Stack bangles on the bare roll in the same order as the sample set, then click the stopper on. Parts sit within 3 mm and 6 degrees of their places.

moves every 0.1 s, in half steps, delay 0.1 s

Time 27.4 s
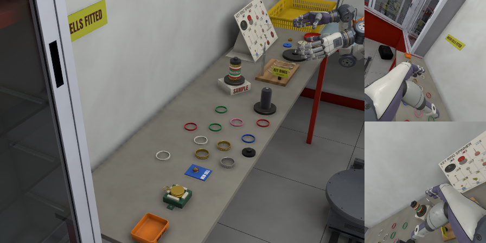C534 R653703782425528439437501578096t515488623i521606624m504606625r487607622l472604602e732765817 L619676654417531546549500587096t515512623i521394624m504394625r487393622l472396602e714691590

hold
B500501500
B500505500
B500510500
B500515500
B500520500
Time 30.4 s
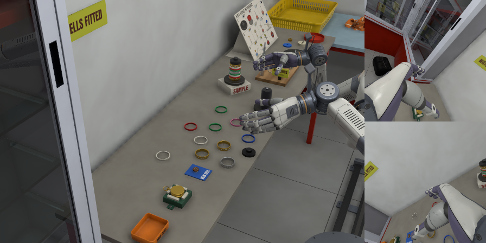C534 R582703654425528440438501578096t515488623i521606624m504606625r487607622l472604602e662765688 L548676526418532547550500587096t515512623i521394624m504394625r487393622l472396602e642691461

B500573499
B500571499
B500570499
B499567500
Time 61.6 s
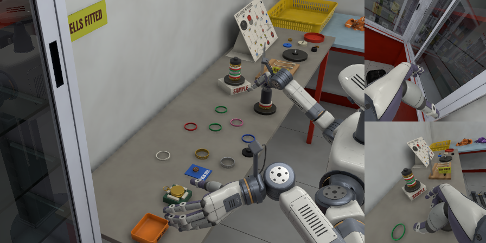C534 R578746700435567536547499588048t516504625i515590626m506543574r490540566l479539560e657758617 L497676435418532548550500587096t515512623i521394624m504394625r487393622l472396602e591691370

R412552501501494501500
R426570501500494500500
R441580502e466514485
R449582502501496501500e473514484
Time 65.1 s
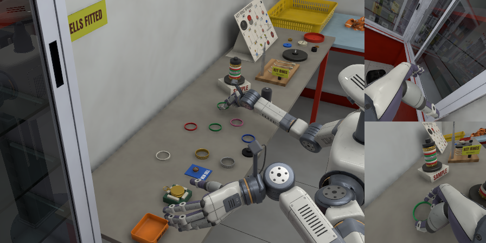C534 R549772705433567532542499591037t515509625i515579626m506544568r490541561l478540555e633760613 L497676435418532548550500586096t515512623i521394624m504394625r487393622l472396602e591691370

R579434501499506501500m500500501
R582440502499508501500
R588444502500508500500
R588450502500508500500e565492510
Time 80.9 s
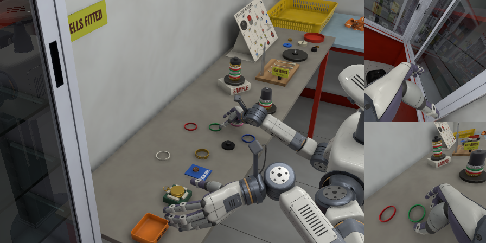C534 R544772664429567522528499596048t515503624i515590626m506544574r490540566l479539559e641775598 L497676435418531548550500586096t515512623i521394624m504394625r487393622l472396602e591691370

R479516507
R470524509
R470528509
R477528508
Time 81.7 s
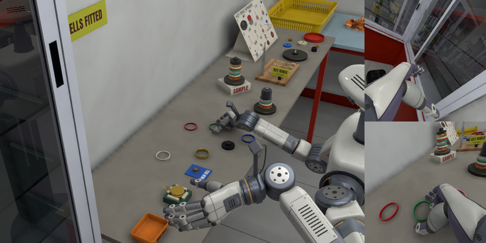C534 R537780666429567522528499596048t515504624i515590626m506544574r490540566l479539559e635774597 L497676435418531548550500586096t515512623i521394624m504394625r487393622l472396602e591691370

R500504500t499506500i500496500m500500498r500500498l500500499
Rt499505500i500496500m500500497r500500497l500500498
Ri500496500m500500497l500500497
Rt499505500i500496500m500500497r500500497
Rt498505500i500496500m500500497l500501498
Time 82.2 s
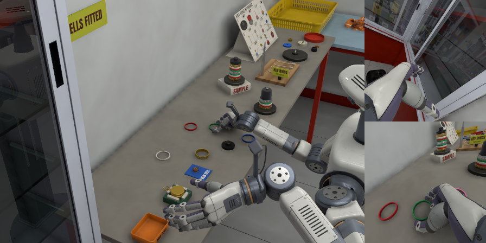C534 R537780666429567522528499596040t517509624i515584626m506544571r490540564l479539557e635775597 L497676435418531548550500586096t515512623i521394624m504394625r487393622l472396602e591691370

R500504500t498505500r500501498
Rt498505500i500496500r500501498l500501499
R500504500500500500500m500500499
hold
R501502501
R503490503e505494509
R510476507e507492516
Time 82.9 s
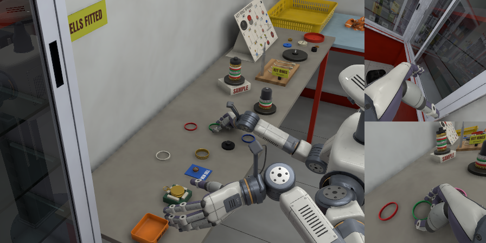C534 R537780666429567522528499596037t517512625i515582626m506544568r490541560l478540555e635775596 L497676435418531548550500586096t515512623i521394624m504394625r487393622l472396602e591691370

R524456516500502500500t500504500e512490519
R542446526500504500500m500500501e519488523
R560440536500508500500t501504500e529486527
R573444544500510500500
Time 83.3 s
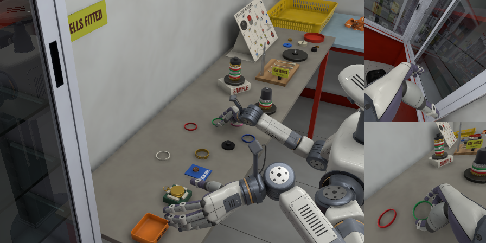C534 R542773669429567523530499595036t515512625i515582626m506544568r490541560l478540555e638773600 L497676435418532548550500586096t515512623i521394624m504394625r487393622l472396602e591691370

R580446551500512500500r500500501
R581450552500512500500
R582454551500512500500t501503500e542482526
R585456551500514500500e543480525
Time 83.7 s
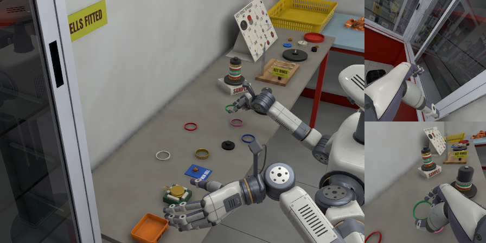C534 R558761679431567528537499593036t516512625i515582626m506544569r490541561l478540555e645770606 L497676435418531548550500586096t515512623i521394624m504394625r487393622l472396602e591691370

R585458554500514500500e541480522
R584462553500512500500e538480519
R588464554500512500500e539480518
R588468554500512500500e539480518
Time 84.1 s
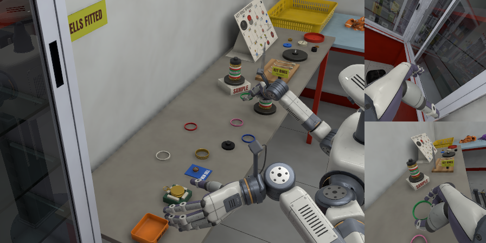C534 R576753690434567535546499589036t516512625i515582626m506544569r490541561l478540555e654766610 L497676435418531548550500586096t515512623i521394624m504394625r487393622l472396602e591691370

R584478553501512499500e538482513
R577488548501510499500
R563498539
R543506528500502500500
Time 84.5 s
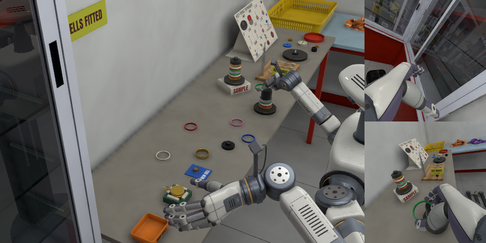C534 R594748702437567540553498585036t516512625i515582626m506544569r490541561l478540555e662762613 L497676435418531548550500586096t515512623i521394624m504394625r487393622l472396602e591691370

R522508515500502500500
hold
R500500500
hold
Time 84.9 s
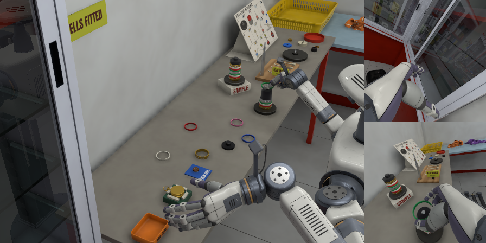C534 R600748705438567541554499584036t516512625i515582626m506544569r490541561l478540555e665762613 L497676435418531548550500586096t515512623i521394624m504394625r487393622l472396602e591691370

hold
R499510499
R499520499
R499534499
R500544500
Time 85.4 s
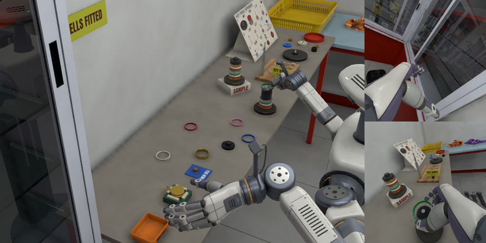C534 R600750705438567541554499584036t516512625i515582626m506544569r490541561l478540555e665762612 L497676435418531548550500586096t515512623i521394624m504394625r487393622l472396602e591691370

R500548500
R500546500e509514486
R500536500
R500524500i500498500
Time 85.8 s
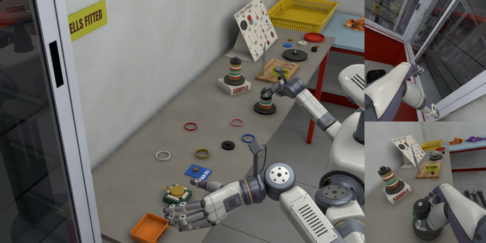C534 R600760705438567541554499584036t516512625i515582626m506544569r490541561l478540555e666766608 L497676435418531548550500586096t515512623i521394624m504394625r487393622l472396602e591691370

R500514500t500501500i500499500
R500506500t500499500i500501500
R501502499t500496500i500503500
Rt500495500i500505500
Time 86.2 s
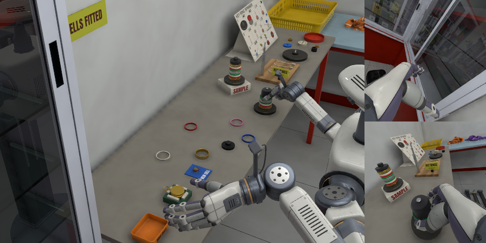C534 R600763705438567541554498584037t516511625i515583626m506544569r490541561l478540555e666767607 L497676435418532548550500586096t515512623i521394624m504394625r487393622l472396602e591691370

Rt499493500i500506500m500500503r500500502l500500502
Rm500500504l501499503
R500500500m500500504
Rm500500503r500500502l500499502
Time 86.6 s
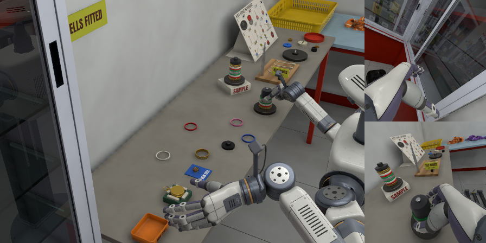C534 R600764705438567541554498584047t516505625i515589626m506544571r490541563l478540557e666767607 L497676435418532548550500586096t515512623i521394624m504394625r487393622l472396602e591691370

R504500499l500500502
R516494488r500500502
R530488474r500499501
R539482448500498500500r500499501
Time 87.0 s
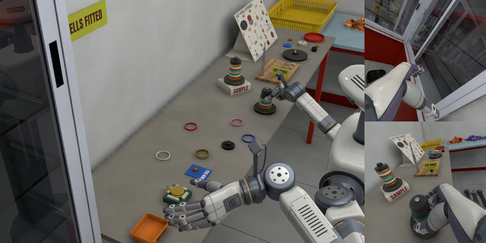C534 R601763704438567541554499584048t515503625i515590626m506544574r490541565l479539559e668767606 L497676435418532548550500586096t515512623i521394624m504394625r487393622l472396602e591691370

R535480427500494500500
R503486414500492500500e535516461
R466496413500490500500e512516469
R436506422500490500500e489516480
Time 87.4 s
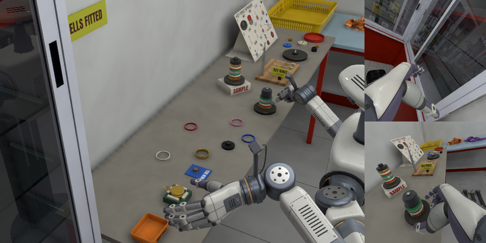C534 R607760690437567539551498586048t515503625i515590626m506544574r491540566l479539560e676771599 L497676435418531548550500586096t515512623i521394624m504394625r487393622l472396602e591691370

R421510435499488501500
R412508446499486501500
R409510452500486500500
R405508459500486500500e449506508
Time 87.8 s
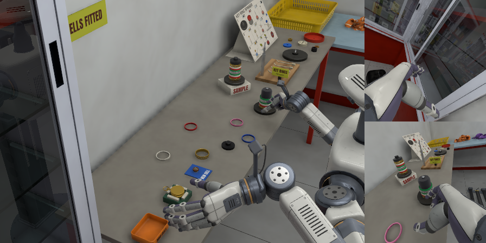C534 R591761676433567533544499590048t515503625i515590626m506544574r491540566l479539560e671774596 L497676435418531548550500587096t515512623i521394624m504394625r487393622l472396602e591691370

R403510463500486500500e446504510
R403508468500486500500e440502510
R400508471500486500500e435502507
R400508477500486500500e433498506
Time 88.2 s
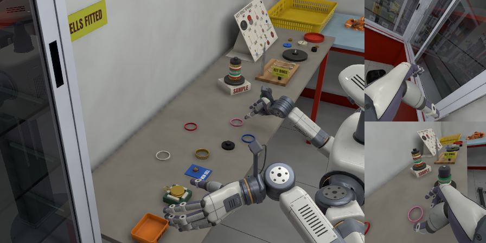C534 R571763667430567527535499594048t515503625i515590626m506544574r491540566l479539560e659775598 L497676435418532548550500587096t515512623i521394624m504394625r487393622l472396602e591691370

R399510481499486501500e431496506
R397508485499488501500e429492507
R398508492501488501500
R397508502501488501500
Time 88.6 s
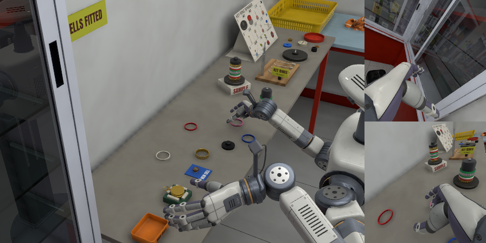C534 R549765663428567520526499597048t515503625i515590626m506544574r491540566l479539560e644774599 L497676435418532548550500587096t515512623i521394624m504394625r487393622l472396602e591691370

R398508512500488500500
R401512518500490500500
R406518518500492500500
R429526513500494500500e450476503
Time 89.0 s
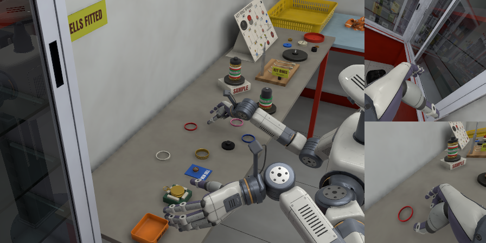C534 R527767665427566514518499598048t515503625i515590626m506544574r491540566l479539560e627770601 L497676435418532548550500587096t515512623i521394624m504394625r487393622l472396602e591691370

R453530509
R479522507
R494508503
hold
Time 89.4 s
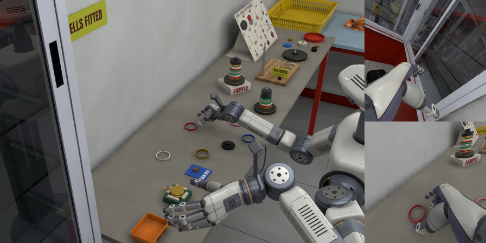C534 R516772667426567512515499599048t515503625i515590626m506544574r491540566l479539560e619766601 L497676435418532548550500586096t515512623i521394624m504394625r487393622l472396602e591691370

hold
hold
hold
R501500501
hold
R501500501
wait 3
R489508503
R476516504
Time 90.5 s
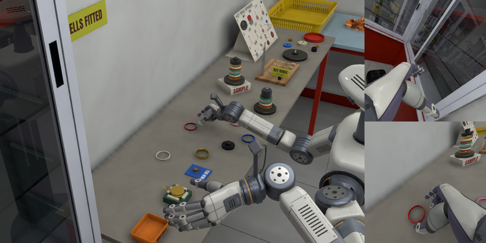C534 R516772667426566512515499599048t515503625i515590626m506544574r491540566l479539560e619766601 L497676435418531548550500586096t515512623i521394624m504394625r487393622l472396602e591691370

R467524504
R469528502
R476528501
R487524501
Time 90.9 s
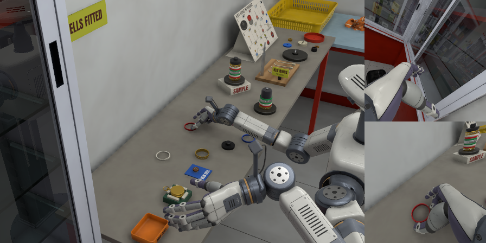C534 R510777668426567512515499599048t515503625i515590626m506544574r491540566l479539560e614764600 L497676435418532548550500587096t515512623i521394624m504394625r487393622l472396602e591691370

R496518501
R499512501t500504500i500496500
R500506500t500510500i500490500
Rt499510500i500490500
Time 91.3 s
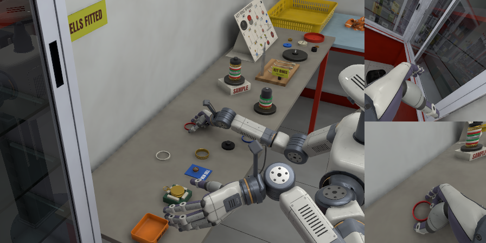C534 R509780668426566512515499599048t516504625i515589626m506544574r491540566l479539560e613764599 L497676435418532548550500586096t515512623i521394624m504394625r487393622l472396602e591691370

R500504500t499503500i500498500
Rt499503500i500498500m500500497r500500498l500500498
Rt499504499i500496499r500500497
Rm500500497l500500497
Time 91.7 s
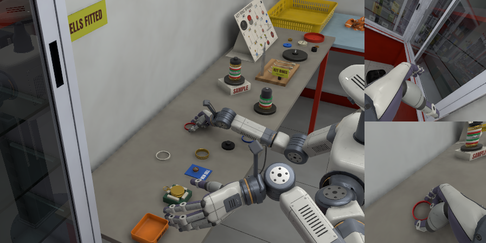C534 R509780668426566512515499599038t516510625i515582626m506544572r491540565l479540559e613764599 L497676435418531548550500586096t515512623i521394624m504394625r487393622l472396602e591691370

Rt498505500m500500497r500500497
Rt498506500i500496500m500500497l500500498
Rr499501498l500501498
Ri501495500
hold
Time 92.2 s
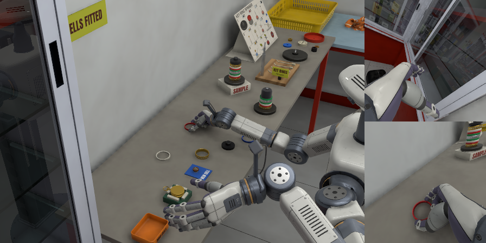C534 R509780668426566512515499599037t516511625i515581625m506544568r490540561l479540555e613764599 L497676435418531548550500586096t515512623i521394624m504394625r487393622l472396602e591691370

R504492501
R511478506i500496500
R531460515501502501500t500505500
R551452521501504501500t501505500
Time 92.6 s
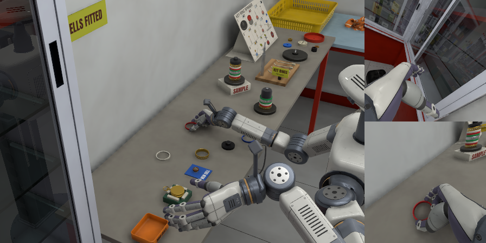C534 R510779668426567512515499599036t515511624i515581625m506544568r490541561l478541555e614764599 L497676435418532548550500586096t515512623i521394624m504394625r487393622l472396602e591691370

R572448528500508500500e548504526
R583450534500510500500
R590456538500512500500
R591462537500512500500
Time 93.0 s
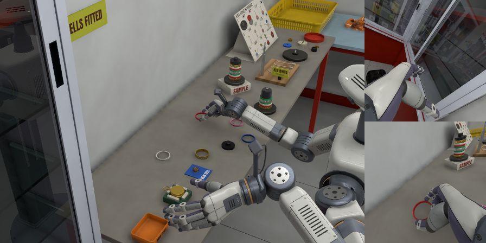C534 R524768674427566516520498598036t515511625i515582625m506544568r490541561l478541555e623765604 L497676435418531548550500586096t515512623i521394624m504394625r487393622l472396602e591691370

R593462539500514500500
R594462537500516500500
R594466537500516500500t501504500m500500501l501499501e553496521
R595468539500516500500t502504500r500500501
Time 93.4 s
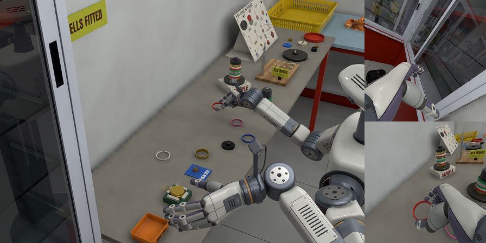C534 R543760682429566524530499595036t515511625i515582625m506544568r490541561l478541555e634766607 L497676435418531548550500586096t515512623i521394624m504394625r487393622l472396602e591691370

R594470540500514500500
R594470540500514500500
R595472539499516499500
R597472540499516499500
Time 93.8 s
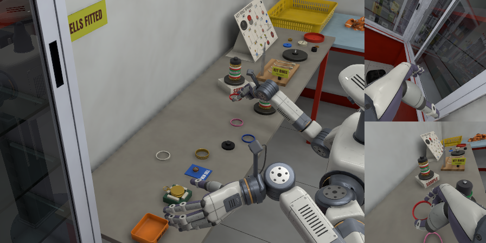C534 R563753691431566531540499592036t517511625i515581625m506544569r490541561l479540556e645765611 L497676435418531548550500586096t515512623i521394624m504394625r487393622l472396602e591691370

R595476539500514500500e554490512
R595482539500512500500
R593486539500512500500
R584492536500510500500
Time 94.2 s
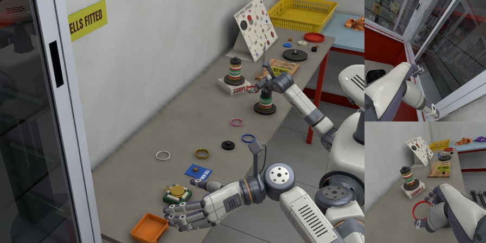C534 R584748699435566538550499587036t517511625i515581625m506544569r490541561l479540556e656763613 L497676435418531548550500586096t515512623i521394624m504394625r487393622l472396602e591691370

R566500528t499505500
R546506519
R525508509500502500500
hold
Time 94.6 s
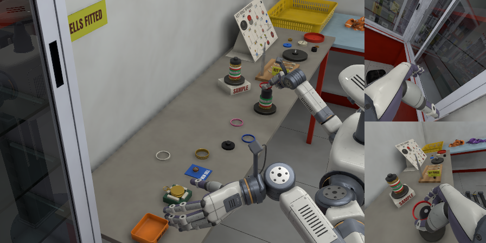C534 R599748705437566540553499585036t516511625i515581625m506544569r490541561l479540556e663763612 L497676435418531548550500586096t515512623i521394624m504394625r487393622l472396602e591691370

hold
hold
hold
R499512501
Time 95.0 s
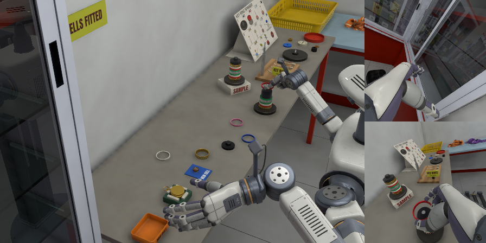C534 R600748705437566541554499584036t516511625i515581625m506544569r490541561l479540556e664763612 L497676435418532548550500586096t515512623i521394624m504394625r487393622l472396602e591691370

R499528501
R500546500e509514483
R500554500e512516480
R500548500
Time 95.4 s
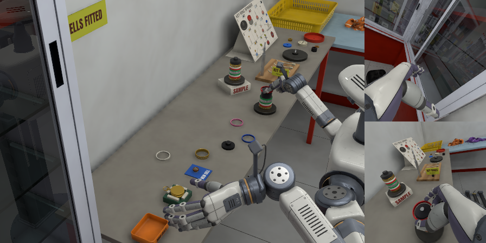C534 R600755706437566541554499584036t516511625i515581625m506544569r490541561l479540556e664765610 L497676435418532548550500586096t515512623i521394624m504394625r487393622l472396602e591691370

R500534500t501503500i500497500
R500518500t500501500i500499500
R501508499t500499500i500501500
Rt500497500i500503500
